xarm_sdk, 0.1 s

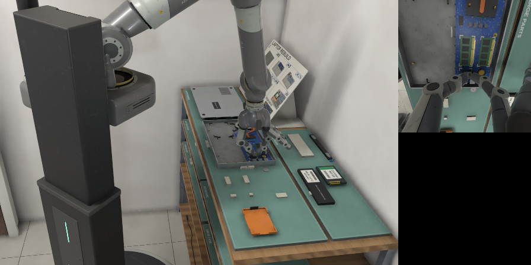R 454 -292 59, 5 -6 -100, 69 -72 8, 6, tips 0 -5 173, 30 126 156, 0 25 182, -30 126 155. Base. Camera -670 -773 837, 72 46 -51, 56 -83 5
arm.set_servo_cartesian([454.0, -292.4, 59.0, 175.4, 0.3, 44.1])
arm.set_gripper_position(33)
arm.move_thumb(0.0, -4.5, 172.8)
arm.move_index(30.3, 126.1, 155.5)
arm.move_middle(0.0, 24.7, 181.5)
arm.move_ring(-30.3, 126.4, 155.3)
base.move(0.0, 0.0, 0.0)

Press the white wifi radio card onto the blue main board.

arm.set_servo_cartesian([452.0, -289.3, 56.7, 173.3, 0.4, 44.1])
arm.set_gripper_position(0)
arm.move_thumb(0.0, 6.7, 167.0)
arm.move_middle(0.0, 5.1, 175.0)
arm.move_ring(-30.3, 126.6, 155.6)
